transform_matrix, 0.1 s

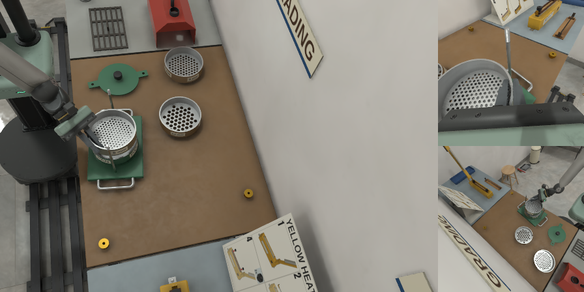R 461 360 132, 64 50 -59, 64 -77 5, 7. Base. Camera 1002 479 1149, -42 22 -88, 23 96 13
matrix: 0.426 0.641 0.638 0.461 0.407 -0.766 0.498 0.360 0.808 0.047 -0.587 0.132; gripper: 0.007
base: 0.000 0.000 0.000

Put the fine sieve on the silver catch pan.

matrix: 0.428 0.641 0.636 0.460 0.405 -0.766 0.499 0.358 0.807 0.044 -0.588 0.117; gripper: 0.000
